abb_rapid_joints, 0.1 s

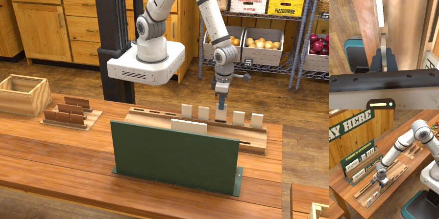R joints 32 34 112 0 34 -38, 480 -261 101, 0 0 -100, 11 -99 0, 9. Torso joints 546. Base. Camera 735 -1455 885, -32 77 -55, 93 38 -2
MoveAbsJ [31.8,33.8,111.9,-0.2,34.3,-38.2], vmax, fine, tool0;
g_MoveTo 8.9;
Set_torso [546.4];
Set_base [0.0,0.0,0.0];

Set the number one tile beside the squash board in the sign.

MoveAbsJ [33.9,31.5,111.0,-0.1,37.6,-40.3], vmax, fine, tool0;
g_MoveTo 0.1;
